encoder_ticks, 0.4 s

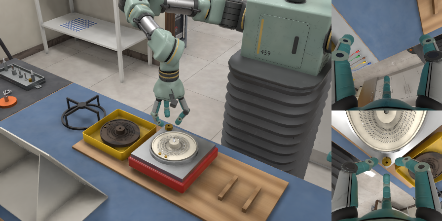R joints 110 40 -114 110 -106 89 -64, 467 -197 110, 0 0 -100, 24 -97 0, 43, tips 0 -30 146, 25 15 146, -25 14 146. L joints 110 51 -95 82 -125 128 -105, 528 369 239, 0 0 -100, 0 -100 0, 142, tips 0 82 147, 71 -41 147, -71 -41 147. Torso joints 354. Base. Camera 1244 338 779, -68 -48 -56, -57 82 0
3296,2505,750,3303,845,3059,1317,43,0,-30,146,25,15,146,-25,14,146,3299,2633,971,2982,625,3509,858,142,0,82,147,71,-41,147,-71,-41,147,354,0,0,2048

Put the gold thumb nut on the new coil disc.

3267,2502,744,3304,825,3036,1339,42,0,-28,146,24,14,146,-24,14,146,3299,2633,971,2981,625,3509,858,142,0,82,147,71,-41,147,-71,-41,147,354,0,0,2048
